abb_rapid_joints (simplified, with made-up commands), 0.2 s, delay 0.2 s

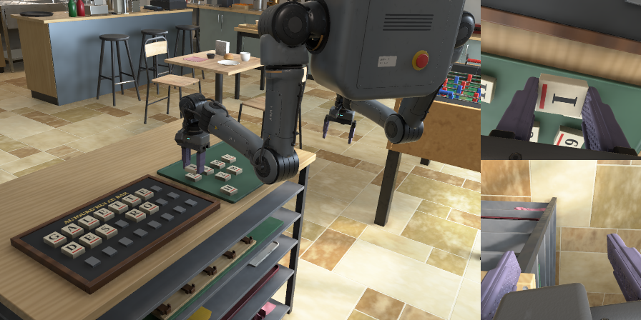R joints 11 1 0 89 10 -96 32, 509 -265 58, 7 0 -100, -67 -74 -5, 94. L joints -11 0 20 116 15 -106 -87, 332 389 80, 0 -1 -100, 80 60 0, 46. Torso joints 559. Base. Camera -928 718 688, 85 -33 -41, -34 -94 5
T_ROB_R: MoveAbsJ [10.7,1.1,-0.4,89.3,10.1,-95.9,32.4], v10, fine, tool0;
T_ROB_R: g_MoveTo 94.0;
T_ROB_L: MoveAbsJ [-11.1,-0.2,19.9,115.8,14.8,-105.7,-86.8], v10, fine, tool0;
T_ROB_L: g_MoveTo 45.7;
Set_torso [558.9];
Set_base [0.0,0.0,0.0];

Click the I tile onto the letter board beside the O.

T_ROB_R: MoveAbsJ [10.7,1.2,-0.5,89.3,10.2,-95.9,32.4], v10, fine, tool0;
T_ROB_L: MoveAbsJ [-11.1,-3.2,36.1,115.8,15.8,-105.4,-105.0], v400, fine, tool0;
T_ROB_L: g_MoveTo 42.4;
